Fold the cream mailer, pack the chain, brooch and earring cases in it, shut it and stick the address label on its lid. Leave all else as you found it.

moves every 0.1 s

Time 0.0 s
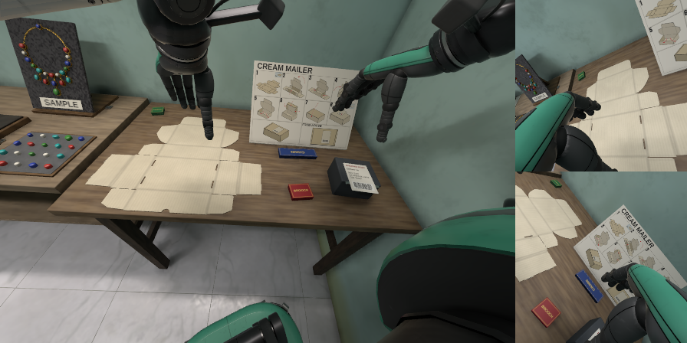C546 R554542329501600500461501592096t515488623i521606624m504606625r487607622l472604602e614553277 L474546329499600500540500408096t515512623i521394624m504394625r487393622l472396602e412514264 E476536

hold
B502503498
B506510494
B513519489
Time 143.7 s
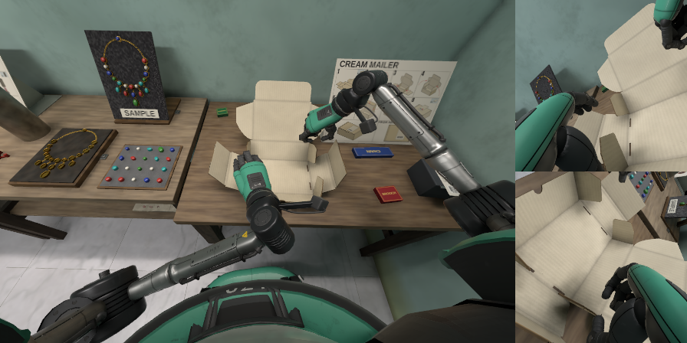C554 R550604355525595519403524504014t517527606i517567607m506544575r490540566l479539560e601569278 L497602316489590542524544413096t515520619i521387620m504386621r488386617l473393600e433600248 E493549

R500515500500499500500t500502500i500498500
R500530501t500505500i500496500
R500531501i500495500
R500522501i501495500
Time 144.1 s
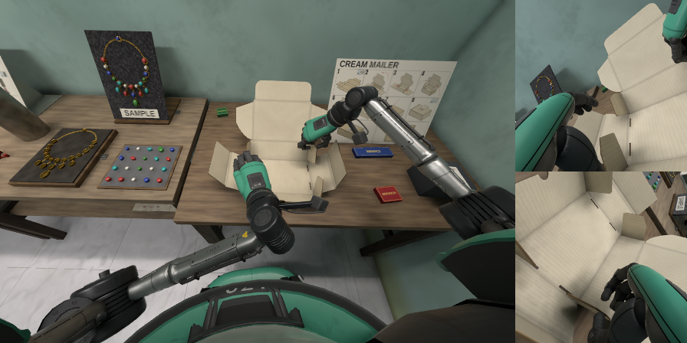C554 R550613356525595519403524503008t517530606i518564608m506544574r490540566l479539560e600572276 L497602316489590542524544413096t515520619i521387620m504386621r488386617l473393600e433600248 E493549

R500511500501500501500i501495500
Rt501501500i501495500
R500500499t500502500i500495500
Rt500503500i500495500
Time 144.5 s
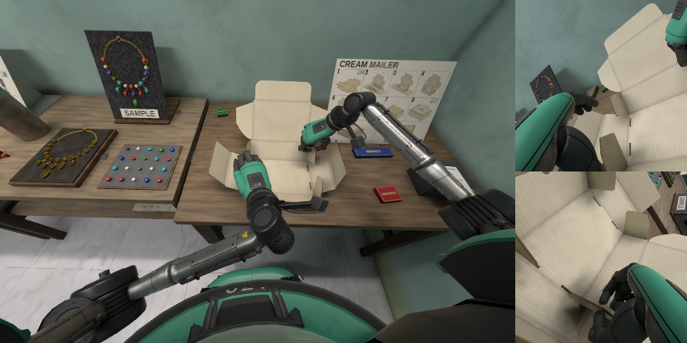C554 R550616356524595520403524503002t517533607i518557608m506544574r490540566l479539560e600573275 L497602316489590542524544413096t515520619i521387620m504386621r488386617l473393600e433600248 E493549

Rt500504500i500495500
Rt500504500i500495500
Rt500503500i500496500
R500500499t500499499i500499499
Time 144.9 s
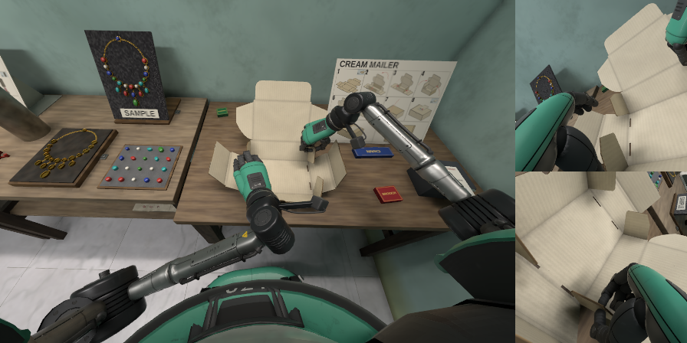C554 R550616356524595520403524503000t517536607i519553608m506543574r490540566l479539560e600573275 L497602316489590542524544413096t515520619i521387620m504386621r488386617l473393600e433600248 E493549

R499502493503499501500t501505496i501495496m500500498r500500498l500500499
R499505487507498502500t502511493i503490493m500500497r500500497l500500497
R499507483511498504500t502514492i503487492m500500497r500500497 L500499499
R499510483512498505500m500500497r500500497l501500497
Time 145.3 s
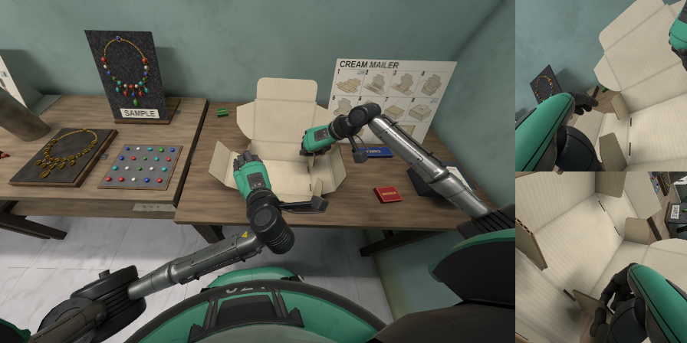C554 R549617352520593530402520503000t518537605i519552606m507544572r490540564l479539557e605573268 L497602316489590542524544413096t515520619i521387620m504386621r488386617l473393600e433600248 E493549

R499513486511498504500t501514493m500500497r500500497
R500514490509498502500m500500497r500500497l501501498
R500516492507499502500m500500497r500500497l500500498
R500517494506499502500
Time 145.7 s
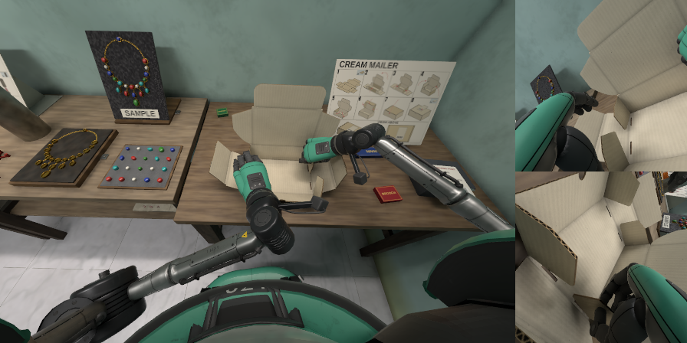C554 R548622347514588545401514503000t519537605i519551607m507544567r491540560l479539554e610572259 L497602316489590542524544413096t515520619i521387620m504386621r488386617l473393600e433600248 E493549

R500512497504499501500i503488492m500500497r500501497l500500498
R501506499
Rm500500497l500501498
Rm500501498r499501499 L500500501
hold
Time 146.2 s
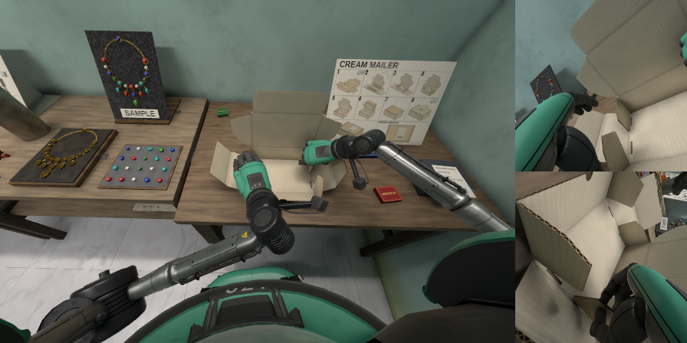C554 R548622346513587547401513503000t518537605i519551607m507544563r490541557l479540552e611572256 L497602316489590542524544413096t515520619i521387620m504386621r488386617l473393600e433600248 E493549

hold
R501507499i503487492m500501499r500501499l500501499 L502514501500499500500e499500500
R501509499 L504527502500498500500e499501497
L504528506e501501497
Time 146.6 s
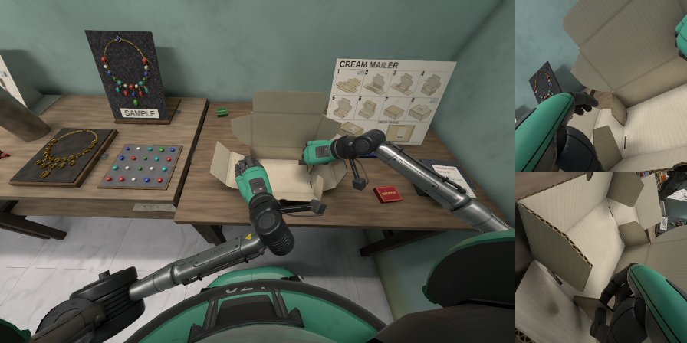C554 R548622347513587548401513503000t518537605i519551607m507545563r490542556l478541551e611572256 L498608317488590542525544414096t515520619i521387620m504386621r488386617l473393600e433600248 E493549

L503520510499499500500e503500500
L502509515498499500500
L501499518498500499500
L500494519496500499500
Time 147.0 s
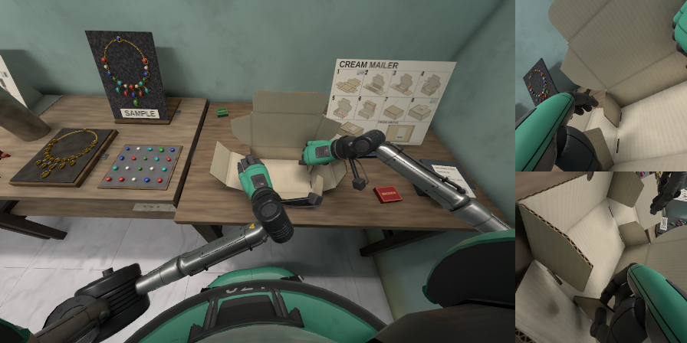C554 R548622347513587548401513503000t518537605i519551607m507546562r490542556l478541551e611572256 L499612323488591540527542413096t515520619i521387620m504386621r488386617l473393600e434600249 E493549

L500493520495500498500
L500494521494500498500
L500497521493500498500
L499500519493500498500
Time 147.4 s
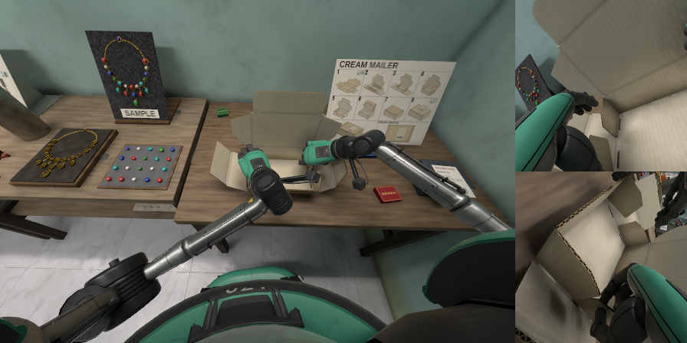C554 R548622347513587548401513503000t518537605i519551607m507546562r490542556l478541551e611572257 L499610331491595530528532409096t515521618i521387620m504386621r488386617l473393600e438598254 E493549

L499502517492501498500
L500504514492501498500t501498501
L500504511492501497500
L500503506495501498500
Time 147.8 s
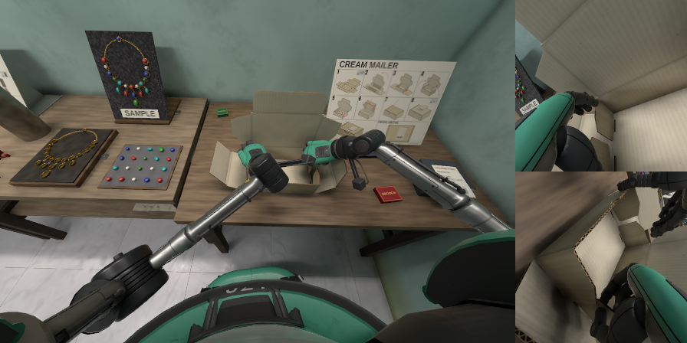C554 R548622347513587548401513503000t518537605i519551607m507546562r490542556l478541551e611572256 L499612335495598519527519406096t515520619i521387620m504386621r488386617l473393600e441597257 E493549

hold
L500501501
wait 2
L500502502497499499500
L500504503495499499500e502498505
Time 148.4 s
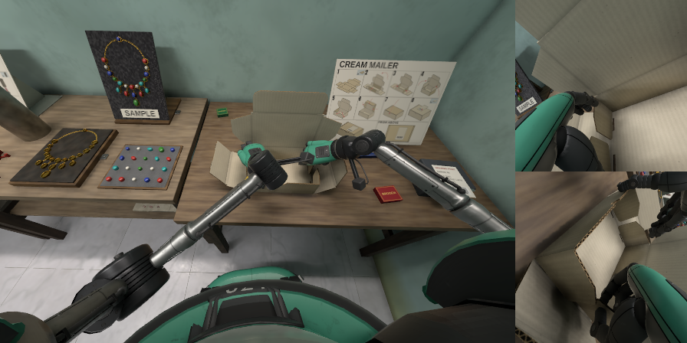C554 R548622347513587548401513503000t518537605i519551607m507546562r490542556l478541551e611572257 L499612335496599516528516405096t515520619i521387620m504386621r488386617l473393600e441597257 E493549

L501504503494499499500
L501504503494499498500
L501504503494499498500
L501504503494499498500
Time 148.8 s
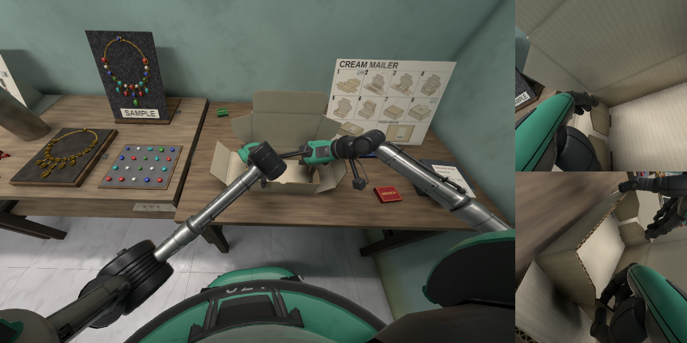C554 R548622347513587548401513503000t518537605i519552607m507546562r490542556l478541551e611572257 L499613336498600508529508405096t514520619i521387620m504386620r488386617l473393600e443596259 E493549

L500505502495499499500t502499500
L500506502
hold
Lt502499500m500501502l499496497
R500501502500500500500
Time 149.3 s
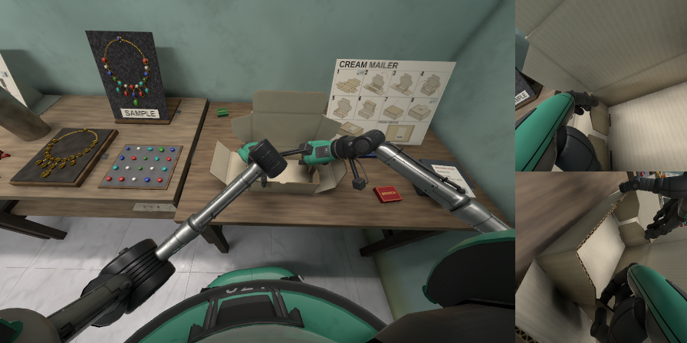C554 R548622347513587548401513503000t518537605i519552607m507546562r490542556l478541551e611572257 L499613336498600507530507405096t514519618i521387620m504386620r488386617l473393600e444596260 E493549

hold
Lt503500501m501501503l499496497
hold
Ri503487490r500501500l500501500
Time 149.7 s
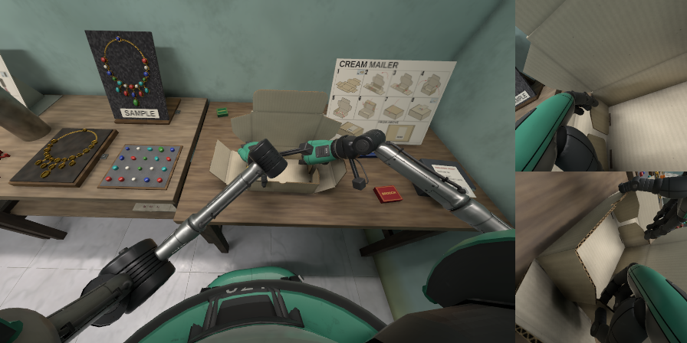C554 R548622347513587548401513503000t518537606i519551608m507546562r490542556l478541551e611572257 L499613336498600507530508405096t515520619i521387620m504384621r488386617l473391599e444596260 E493549

R500500501 Lm500503502l499497498
Lt502499500
Lm500504501
hold
Rt501510495i502490493
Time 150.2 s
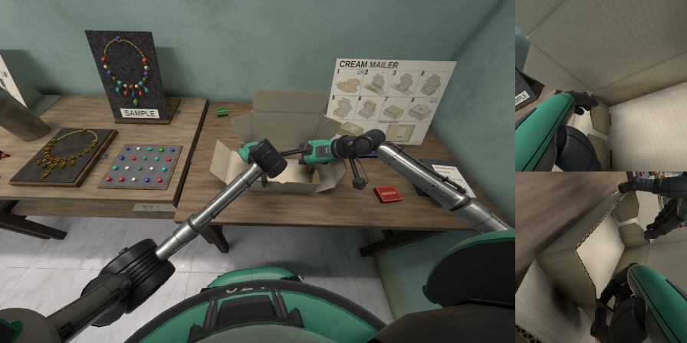C554 R548622347513587548401513503000t518537606i519551608m507546562r490543556l478542551e611572257 L499613336498600507530508405096t516520619i521387620m504384620r488386617l472388597e444596259 E493549

Rt500503499i501496498 Lm500505502
Rt500499500i500501500
hold
Rt500498500i499502500 Lt501499501
Rt500497500i499503500 Lm500506503
Rt500494501i499507500m500499502r500499501l500499501
Rt499490501i498513500m500499505r500498504l501497503
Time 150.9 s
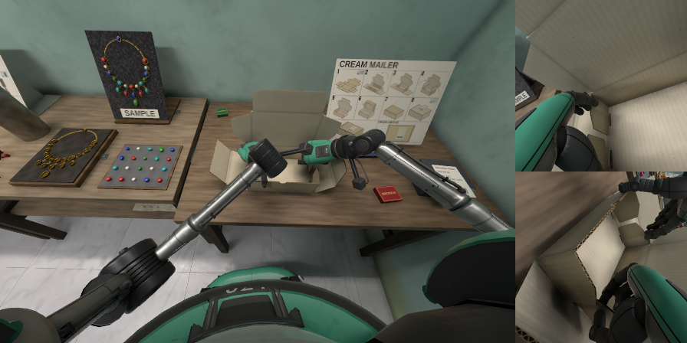C554 R548622347513587548401513503003t518532606i519556608m507545563r490543556l478542551e611572257 L499613336498600507530507405096t515521618i521387620m504385621r488386617l472388597e444596259 E493549

Rt499486502i498516500m500499506l501497504 Lt501497501
Rt498484504i498517500m500500506r500499507l501499505 Lm500507503
Rt499490501m499500506l500500503 Lt501497501
Rt499497498m499499505r500500504l500499503
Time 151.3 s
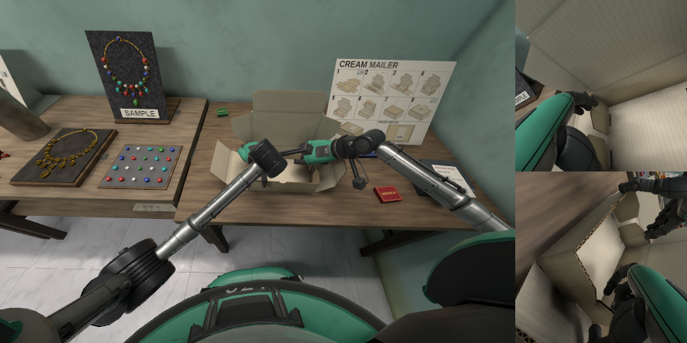C554 R548622347513587548401513503028t516516609i516575608m507544570r490540563l479539556e611572257 L499613336498600507530508405096t516521619i521387620m504385621r488386617l472388597e444596259 E493549

Rr500500502l500500502 Lt500497501
R500497502499500499500 Lm499507502
R501494503498500499500r500500501l501500502 Lm499508502
Lt500497501
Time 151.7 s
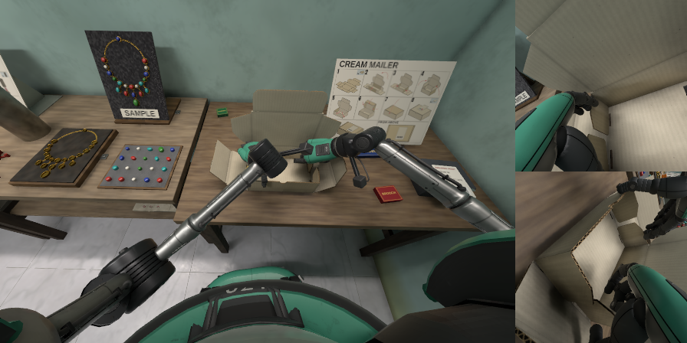C554 R548621347514587547401514503030t516516607i516578608m506543574r490540565l478539558e611572258 L499613336498600507530508405096t516520619i521387620m504385621r488386617l472388597e444596259 E493549

Rl500500501
hold
R500497500 Lm500509503
R500486500
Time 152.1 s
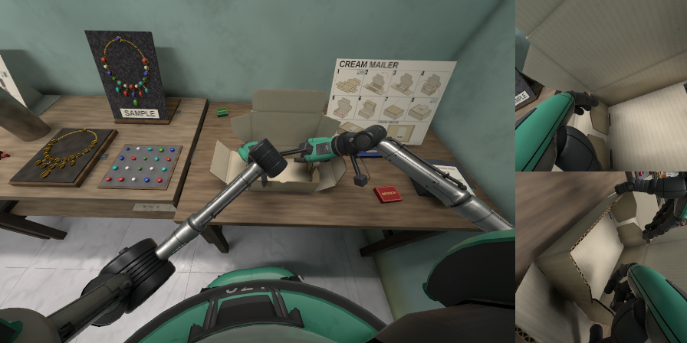C554 R548620347514587546401514503029t516516607i516578608m506543574r490540566l479539560e611572258 L499613336498600507530508405096t516520619i521387620m504384620r488386617l472388597e444596259 E493549

R498473500 Lm500510503
R493462496499500501500
R492457491498501503500 Lt499497501
R504456486496504508500 Lm500511503
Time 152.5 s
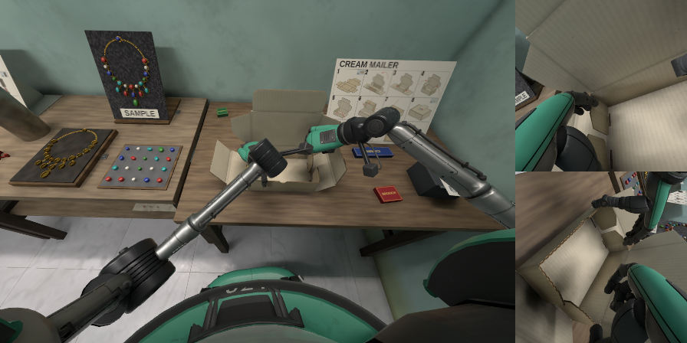C554 R546605345512588546401512504029t516516607i516578608m506543574r490540566l478539560e614567259 L499613336498600507530508405096t516520619i521387620m504384620r488386617l472388597e444596259 E493549

R519461482493507512500
R532473483492508514500e518479469
R540485486491508515500e506503464
R548497488490509516500e495523463 Lt499498501m501512504
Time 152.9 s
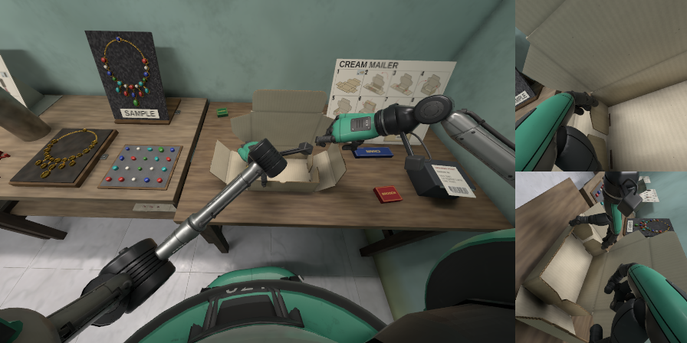C554 R557593337499593536401493514029t516516607i516578608m506543574r490540566l478539560e620561247 L499613336498600507530507405096t515519619i521387620m504385620r488386617l472388597e444596259 E493549

R554504487490510517500e490527465
R555512486489511517500
R553517486489511517500
R537514490492508512500 Lm500513503
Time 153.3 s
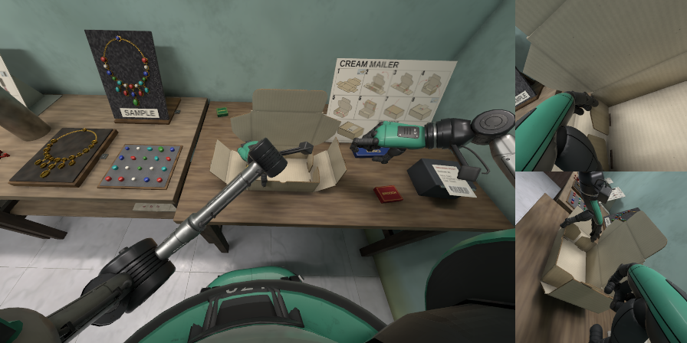C554 R579596331479595524409472531029t516516607i516578608m506543574r490540566l478539560e615571234 L499613336498600507530508405096t515520619i521387620m504385621r488386617l472388597e444596259 E493549

R517508496496504505500 Lt500497501
hold
hold
Lm501513503
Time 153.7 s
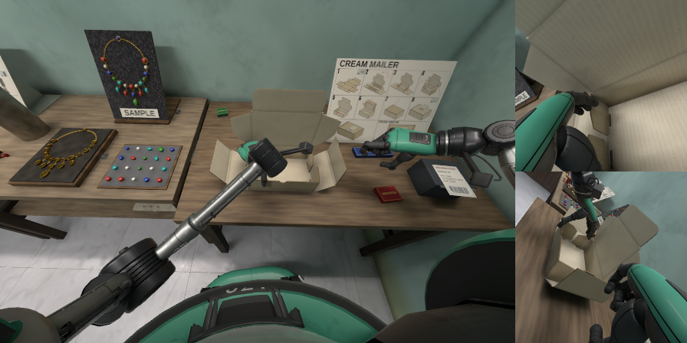C554 R583598329475594521412469535029t516516607i516578608m506543574r490540566l478539560e614572232 L499613336498600507530508405096t515520619i521387620m504385621r488386617l472388597e444596259 E493549

hold
hold
R500501502 Lm501514503
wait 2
Lm500513503
hold
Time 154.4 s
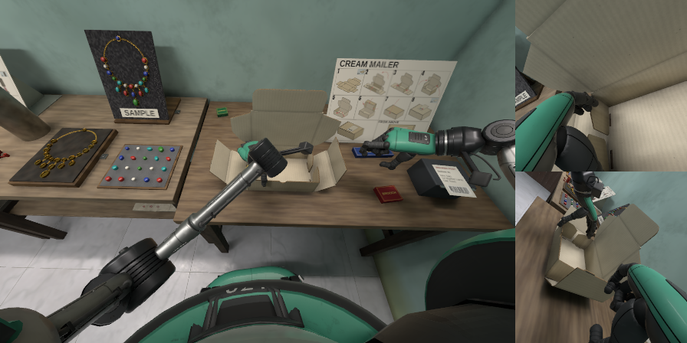C554 R583598330475595521412469535029t516516607i516578608m506543574r490540566l478539560e614572233 L499613336498600507530508405096t515520619i521387620m504387621r488386617l472388597e444596259 E493549

Ri500501500
Rt501498505i500505507m500500507
Rt502490513i502514515m499504525 Lm500511503
Rt501481516i504522515m499529545 Lt501497500
Rt498477510i505518508m501553540 Lm500510503
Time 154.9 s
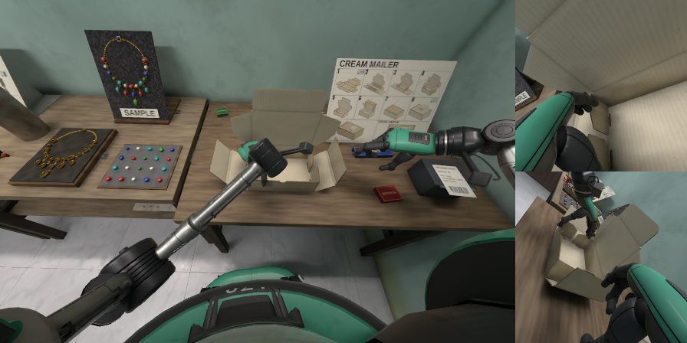C554 R583598330475595521412469535064t517500623i519600625m505559614r490540566l478539560e614572233 L499613336498600507530508405096t516518619i521387620m504388621r488386617l472388597e444596259 E493549

Rt499483503i505509501m501549522 Lt501498500m500509503
Rt499492499i504504499m501531504 Lt500500501
Rm500516500 Lt500500501
hold
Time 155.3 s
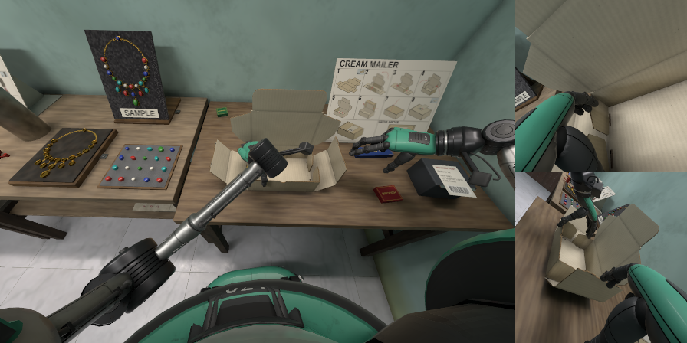C554 R583598330475595521412469535096t516488623i524606624m506604625r490540566l478539560e614572233 L499613336498600507530508405096t516519619i521387620m504388621r488386617l472388597e444596259 E493549

Rm500504500 Lt501499500m500508503
hold
Lt501500500
Lm500507503
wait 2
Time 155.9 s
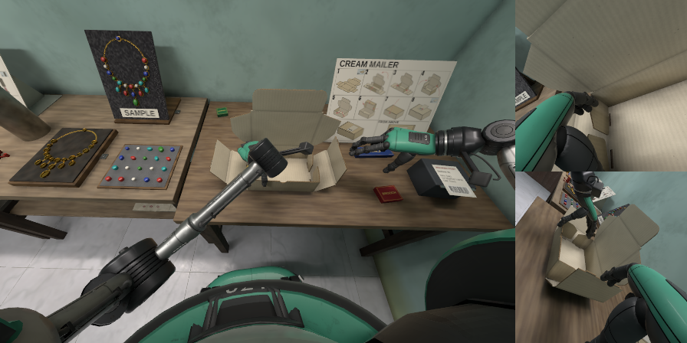C554 R583598330475595521412469535096t515488623i524606624m506606625r490540566l478539560e614572233 L499613336498600507530508405096t516520619i521387620m504387622r488386617l472388597e444596260 E493549

hold
Lm500506503
hold
Lm500506502
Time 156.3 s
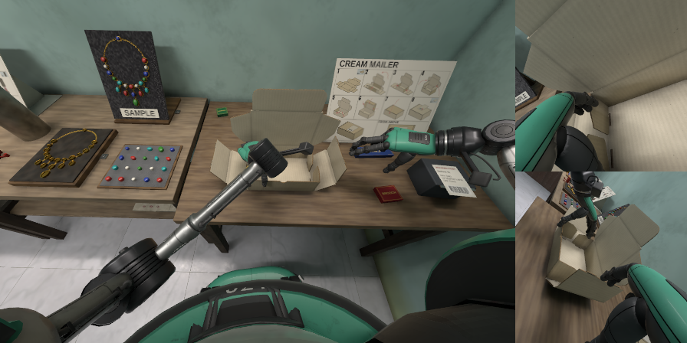C554 R583598330475595521412469535096t515488623i524606624m506606625r490540566l478539560e614572233 L499613336498600508530508405096t516520619i521387620m504387622r488386617l472388597e444596260 E493549

hold
hold
Lm500506502
hold
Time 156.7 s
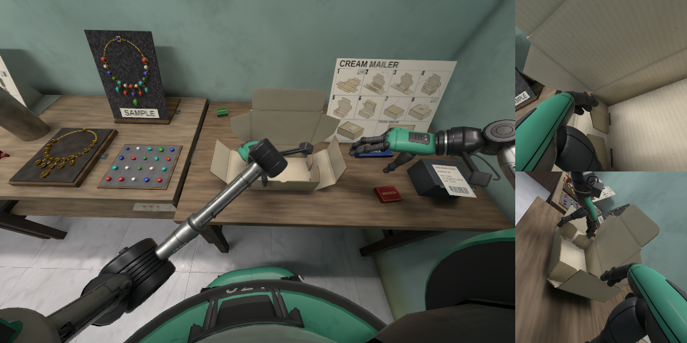C554 R583598330475595521412469535096t515488623i524606624m506606625r490540566l478539560e614572233 L499613336498600507530508405096t517520619i521387620m504386621r488386617l472388597e444596259 E493549

hold
hold
Lm500507502
Lt500499501
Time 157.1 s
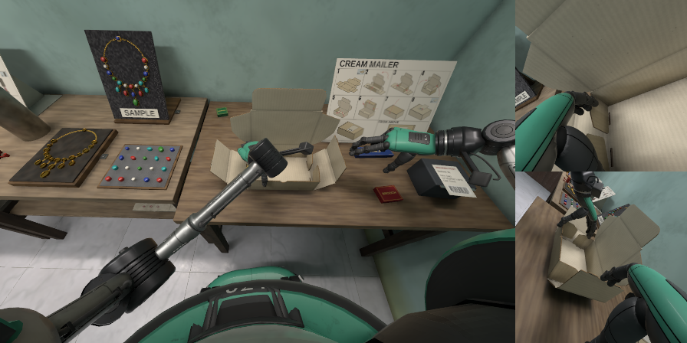C554 R583598330475595521412469535096t515488623i524606624m506606625r490540566l478539560e614572233 L499613336498600507530508405096t517520619i521387620m504385621r488386617l472388597e444596259 E493549

hold
hold
Lm500508502
Lt500497501
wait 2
Lt500497501
Lm499509503
Lt500496501
